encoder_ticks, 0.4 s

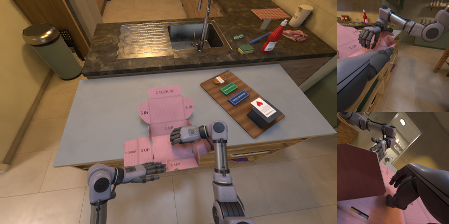R joints 17 -2 93 68 -101 -78, 471 -47 864, 3 51 -86, -13 86 50, 30, tips 16 27 121, 23 72 125, 5 72 125, -13 72 122, -33 73 109. L joints -15 1 132 57 -103 -16, 267 88 863, -45 -44 -78, -65 76 -6, 31, tips 56 -104 74, 30 -143 97, 5 -156 99, -20 -146 96, -44 -122 86. Torso joints 451. Base. Head 0 58. Camera 230 0 1550, 53 0 -85, 0 -100 0
2246,2027,3111,2817,898,1163,30,16,27,121,23,72,125,5,72,125,-13,72,122,-33,73,109,1879,2059,3547,2700,875,1870,31,56,-104,74,30,-143,97,5,-156,99,-20,-146,96,-44,-122,86,451,0,0,2048,2048,2708

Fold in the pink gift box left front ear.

2241,2029,3104,2819,902,1156,51,16,6,123,23,71,125,5,72,125,-13,72,122,-33,73,109,1876,2138,3555,2793,933,1985,30,56,-104,74,31,-143,97,5,-154,103,-20,-145,97,-44,-122,85,450,0,0,2048,2048,2708
